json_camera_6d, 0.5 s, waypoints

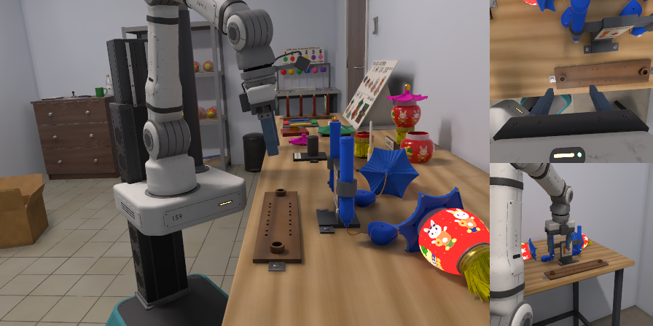R 57 -37 762, 21 95 24, -11 26 -96, 70. Base. Camera 287, -6 -97 -25
{"arm": {"position": [0.057, -0.037, 0.762], "rotation": [0.971, -0.178, -0.161, -0.110, 0.265, -0.958], "gripper": 0.070}, "base": [0.000, 0.000, 0.000]}

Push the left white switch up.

{"done": true}
